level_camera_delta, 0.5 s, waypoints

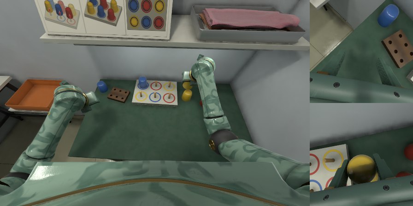R 199 492 461, 2 87 50, 100 0 -3, 52. L -331 486 299, -24 87 44, 87 -1 49, 70. Base. Head 0 58. Camera 605, 0 85 53, 100 0 0

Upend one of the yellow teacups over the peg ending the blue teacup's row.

R394500540501482500496 L500500500 B500500500
